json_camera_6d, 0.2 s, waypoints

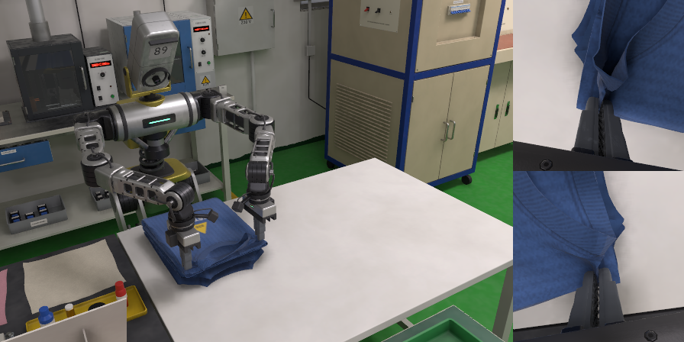R -191 254 1303, 3 90 43, 54 35 -77, 4. L 10 190 1417, 3 90 43, -54 -35 76, 3. Base. Camera 854, -3 -90 -43
{"right": {"position": [-0.191, 0.254, 1.303], "rotation": [0.844, -0.250, 0.475, 0.536, 0.349, -0.769], "gripper": 0.004}, "left": {"position": [0.010, 0.190, 1.417], "rotation": [-0.839, 0.255, -0.480, -0.543, -0.349, 0.764], "gripper": 0.003}, "base": [0.000, 0.000, 0.000]}

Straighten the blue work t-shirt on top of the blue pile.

{"right": {"position": [-0.191, 0.255, 1.301], "rotation": [0.844, -0.250, 0.475, 0.536, 0.349, -0.769], "gripper": 0.005}, "left": {"position": [0.011, 0.191, 1.416], "rotation": [-0.839, 0.256, -0.480, -0.543, -0.347, 0.764], "gripper": 0.004}, "base": [0.000, 0.000, -0.001]}
